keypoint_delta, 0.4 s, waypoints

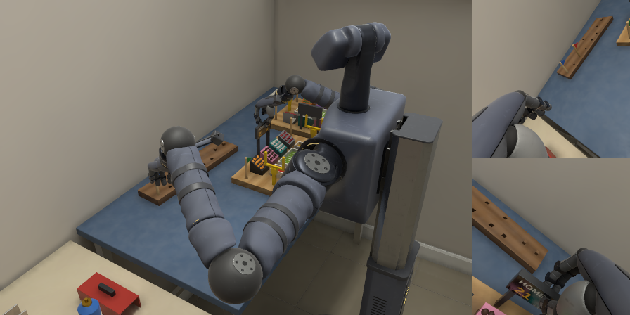R 81 811 1561, -9 100 4, -85 -10 52, 7, tips 15 35 124, 23 58 125, 6 57 125, -10 43 56, -22 42 51. L -175 653 906, 0 100 0, 48 0 -88, 96, tips 15 9 124, 21 -103 125, 4 -103 125, -12 -104 122, -27 -99 105. Base. Camera 976, -2 53 85, 100 3 0

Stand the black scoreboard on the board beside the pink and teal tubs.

R501510501492499502504501494t501515495i499492497m500492496r500499500l500500500 L500500499t500500500i500500500m500500500r500500500l500497498 B500500500
